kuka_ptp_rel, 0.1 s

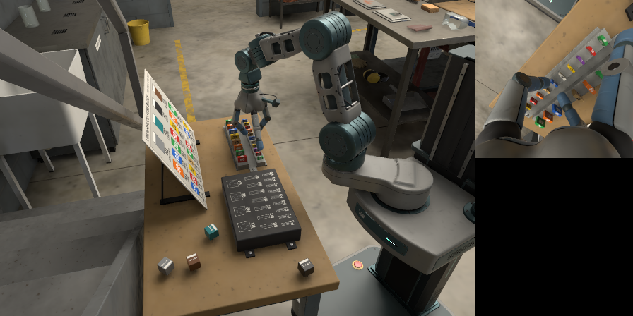R joints 48 25 15 109 0 57 -58, 274 -469 59, 0 0 -100, 96 -27 0, 26, tips 0 -22 157, 124 0 138, 0 22 157, -124 0 138. Torso joints 551. Base. Camera 760 437 745, -33 -71 -62, -89 46 -5

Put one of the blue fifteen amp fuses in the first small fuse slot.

PTP_REL {A1 -0.08, A2 0.05, A3 0.62, A4 0.48, A5 -0.01, A6 -1.10, A7 0.03}
GRIP(26.1)
